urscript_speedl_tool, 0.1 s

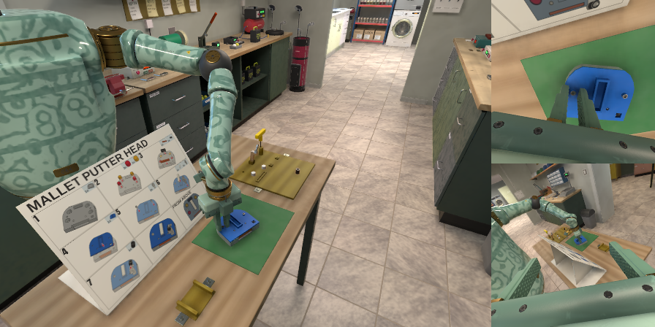R -590 191 276, 86 26 43, 40 14 -90, 110. L -76 589 558, 0 100 0, 83 -1 55, 16. Base. Camera 622, -1 56 83, 100 1 0

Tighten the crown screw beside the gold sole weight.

speedl(in_tool([0.000, 0.000, 0.000, 0.00, 0.00, 0.00]), a=5) # right
rq_move(0) # right
speedl(in_tool([-0.002, -0.002, 0.003, 0.00, -0.03, -2.13]), a=5) # left
rq_move(219) # left
set_base([0.000, 0.000, 0.00])
